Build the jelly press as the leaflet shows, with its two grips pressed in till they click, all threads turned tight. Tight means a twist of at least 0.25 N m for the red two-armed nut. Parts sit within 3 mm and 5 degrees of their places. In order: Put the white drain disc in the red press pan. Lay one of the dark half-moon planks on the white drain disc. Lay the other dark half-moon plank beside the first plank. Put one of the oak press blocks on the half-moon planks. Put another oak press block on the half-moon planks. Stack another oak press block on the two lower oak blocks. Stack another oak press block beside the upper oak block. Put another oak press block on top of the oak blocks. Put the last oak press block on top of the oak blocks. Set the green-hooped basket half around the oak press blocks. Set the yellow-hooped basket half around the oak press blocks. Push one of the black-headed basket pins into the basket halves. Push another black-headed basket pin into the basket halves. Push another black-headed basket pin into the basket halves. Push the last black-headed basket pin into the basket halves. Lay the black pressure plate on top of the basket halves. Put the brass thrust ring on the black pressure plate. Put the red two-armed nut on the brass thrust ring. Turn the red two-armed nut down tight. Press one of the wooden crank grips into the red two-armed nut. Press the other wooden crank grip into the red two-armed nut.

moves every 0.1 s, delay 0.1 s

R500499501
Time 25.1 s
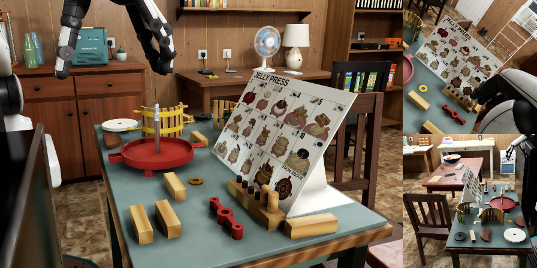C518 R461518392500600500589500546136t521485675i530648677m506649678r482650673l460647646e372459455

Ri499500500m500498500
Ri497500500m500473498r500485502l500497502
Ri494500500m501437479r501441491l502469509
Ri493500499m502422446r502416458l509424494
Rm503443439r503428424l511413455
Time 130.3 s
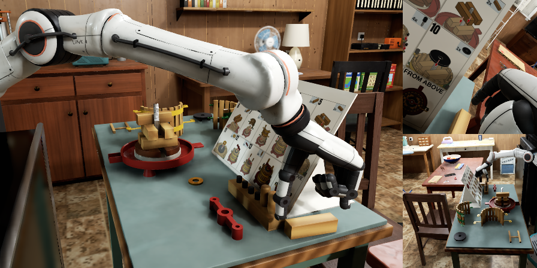C518 R555586394501600500596499526083t521495676i521638678m509562605r486557594l470556585e427507415

hold
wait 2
R498498501
hold
hold
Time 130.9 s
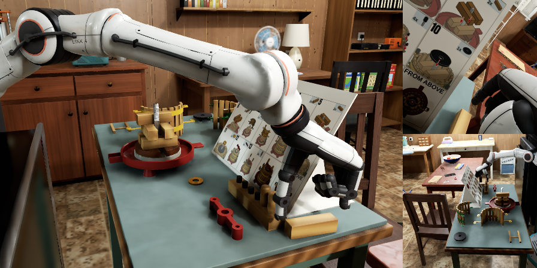C518 R554587394501600500597499526083t521495676i521638678m509562605r486557594l470556585e427507415

hold
R499506501
R498514500
R498517500
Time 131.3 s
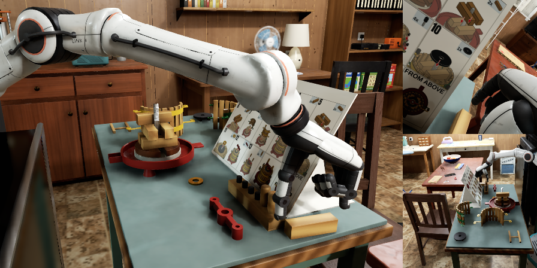C518 R554587394501600500597499526083t521495676i521638678m509562605r486557594l470556585e427507415

R499513500
R499507501500500500500
hold
hold
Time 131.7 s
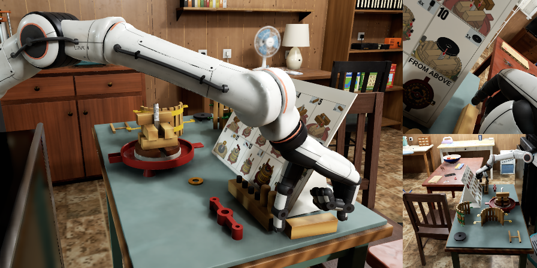C518 R554594394500600500597500526083t521495676i521638678m509562605r486557594l470556585e428509415

hold
Rt500504500i501497500
Rt500507500i501495500
hold
Rt500506500i500495500
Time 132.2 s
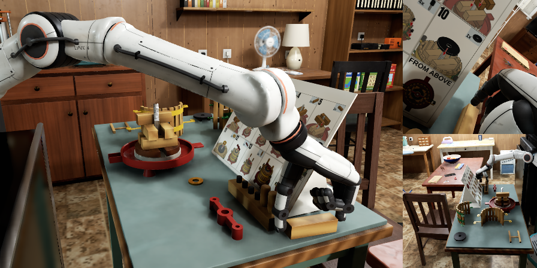C518 R554594394500600500597500526076t522500676i522634678m509562605r486557594l470556585e428509415

Rt500506500i500495500
Rt500506500i500495500
Rt500506500i500495500
Rt500503500i500497500
Rt500508501i500491501m500500497r500500498l500500498
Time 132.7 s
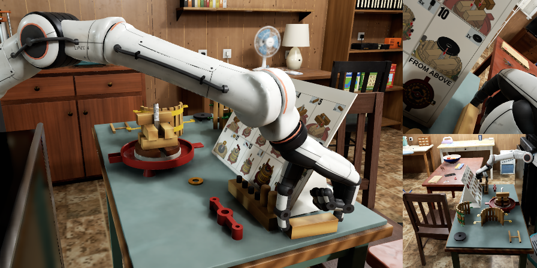C518 R554594394500600500597500526067t522507676i522629678m509562605r486557594l470556585e428509415

Rt500514501i500486501m500499495r500500496l501500496
Rt500516501i500484501r500500496
Rt501516500i501484500m500500495r500500496l501501496
Rm500500495r500500496l501501496
Rr500500496
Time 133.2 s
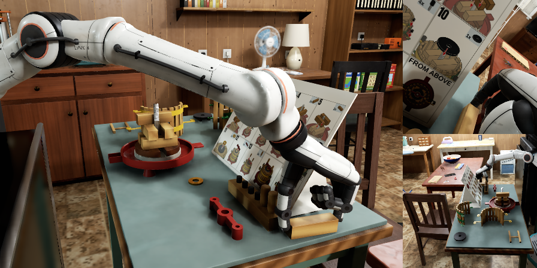C518 R554594394500600500597500526065t521508677i521627678m509561600r486557589l470556581e428509415

Rt500516500m500500496r500501496l500501497
R499498500m500500496r500501496l500501497
R499491500
R499482501m500501496r499501496l500501497
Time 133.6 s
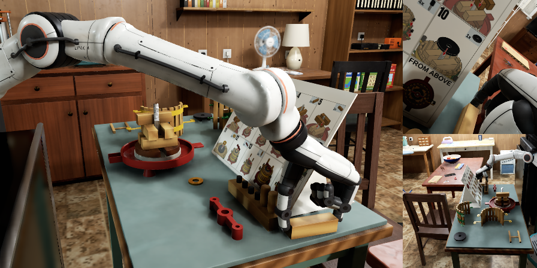C518 R554594394500600500597500526065t521507677i522627678m509561594r486558584l470557576e428509415

R497470502
R494463505
R489455510m500502498r500502498l500501499
R483453517500499500500
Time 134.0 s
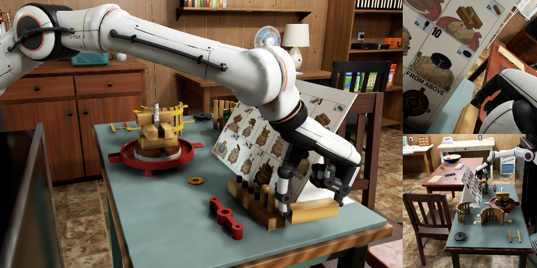C518 R553583395501600500597499526066t521507677i522627678m509562591r486558581l469559573e425504416

R476457524
R470466530500498501500
R464475535
R462482537500498501500
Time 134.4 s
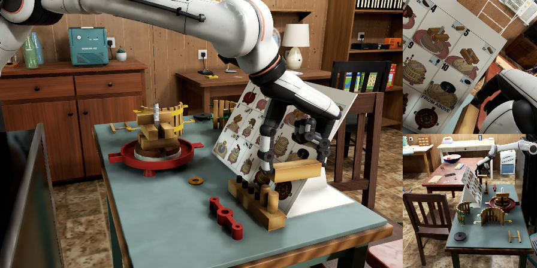C518 R544565405502600499596499528067t521507677i522627678m509564589r486560580l469559573e415487422

R460487538500498501500
R460489539500498501500
R460490539501498501500
R460491539501498502500
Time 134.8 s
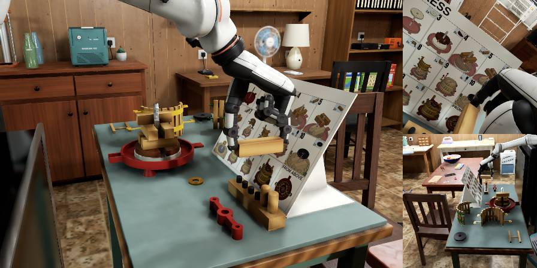C518 R528559421502600499595498530067t521507677i522627678m509564589r486560580l469559573e398471430

R460493538500498502500
R460495539500497501500
R459497540
R460498538501498502500
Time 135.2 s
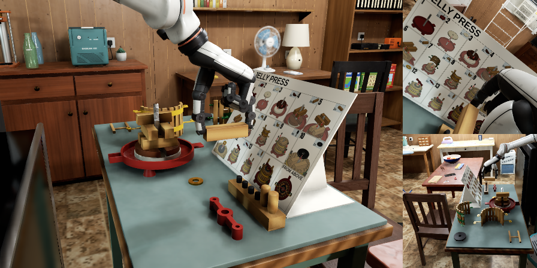C518 R511556437502600499595498533067t521507677i522627678m509564589r486560580l469559573e382462437

R460500538501498502500
R460501538500498501500
R460503539500498501500
R461503539501498501500
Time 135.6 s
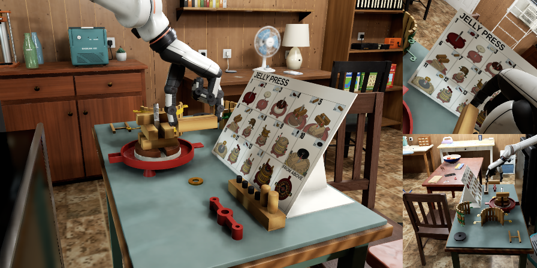C518 R494556454502600499594499535067t521507677i522627678m509564589r486560580l469559573e365458441

R462504537501498501500
R465504534500498501500
R469503530500498501500
R475502524501498501500
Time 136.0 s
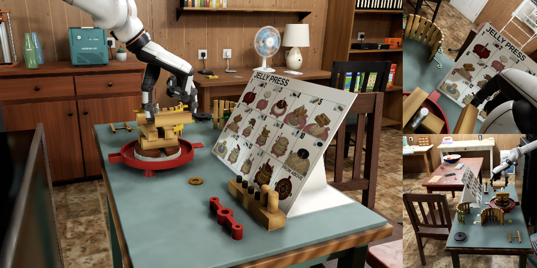C518 R477558470502600499593499537067t521507677i522627678m509564589r486560580l469559573e351457442

R483501517
R489501511
R495500505
hold
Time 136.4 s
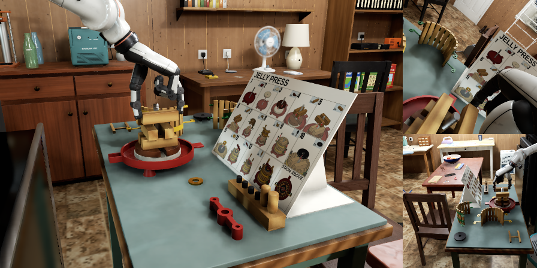C518 R469559478502600499592499539067t521507677i522627678m509564589r486560580l469559573e345457441

hold
hold
Rt502516500r499501499
hold
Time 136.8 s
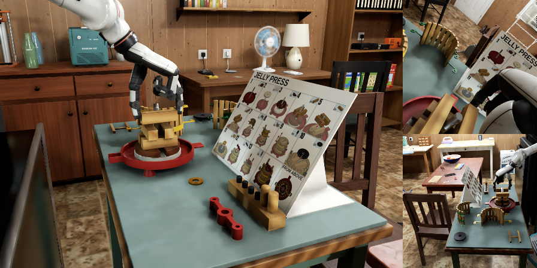C518 R469559479501600500592499539067t521507677i522627678m509564589r486560580l469559573e345457441

R500500499
hold
R500500499
R500500499
hold
R500500500
R499505502499499500500
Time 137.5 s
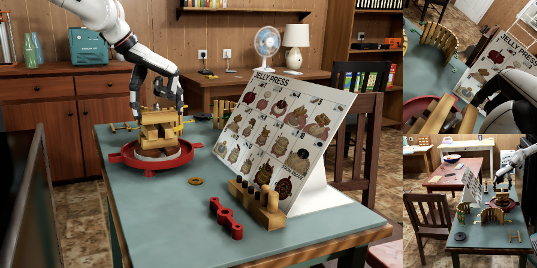C518 R469559478501600500592499539067t522507677i522627678m509564589r485561579l469559572e345457441

R498510504
R498511503
R499507501
R499503500t500516500
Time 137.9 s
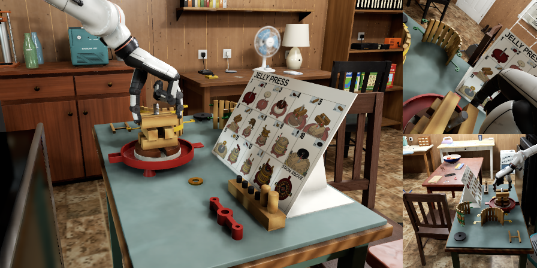C518 R468563480501600499592500540067t522507677i522627678m509564589r485561579l469559572e347457441

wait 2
Rt500508500i500492501
Rt501500500i500499500
R500500500t500499500i500501500
R500498500t500498500i500501500
R499493500t500498500i500502500
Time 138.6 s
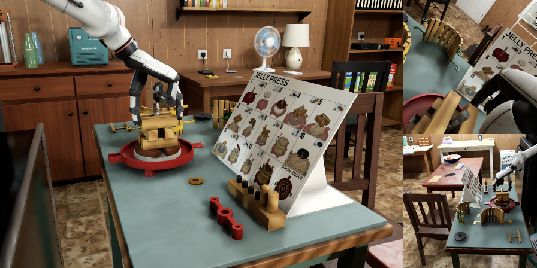C518 R468563480501600499592500540069t522505677i521629678m509564589r485561579l469559572e347457441

R499486500t500498500i500503500
R500480499t500495500i500504500m500499506r500500504l501498503
R500478499m500499508r500498505l500498504
R500482500t499497500m500499508r500497510l501497508
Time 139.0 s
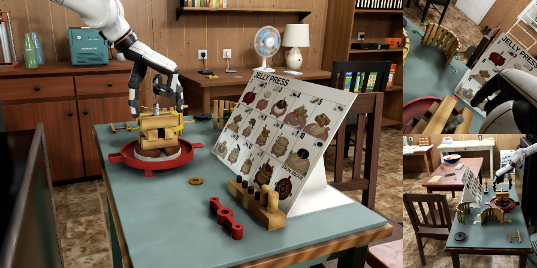C518 R468557480501600499592499540075t522502677i521632678m509563592r485560581l469558574e345457440

R500487500m500500508l501499504
R500494500m500499508r500500505l501500502
Rr500500503l501500502
Rm500499504r500500503
